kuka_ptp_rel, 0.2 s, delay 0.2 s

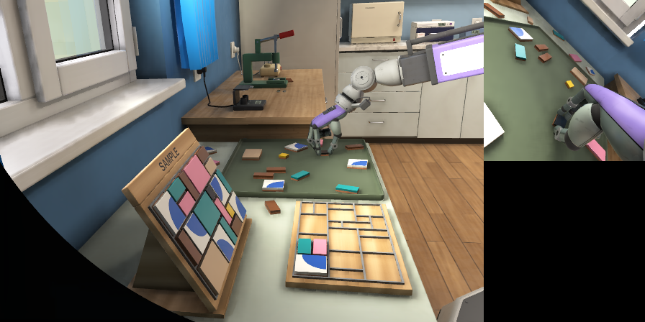R joints 18 76 48 18 -42 -30, 649 -134 800, 0 0 -100, 100 5 0, 19, tips 15 30 122, 24 63 123, 6 64 123, -8 30 74, -17 31 65. Torso joints 630. Base. Camera 777 1093 1205, 9 -94 -33, -100 -8 -4

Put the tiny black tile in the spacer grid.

PTP_REL {A1 0.03, A2 0.43, A3 -1.1, A4 -0.12, A5 -0.42, A6 0.15}
GRIP(3.6)
SET_ring({ring_x 0.1, ring_y -0.5, ring_z -1.6})
SET_little({little_x 0.3, little_y 0.0, little_z -1.6})
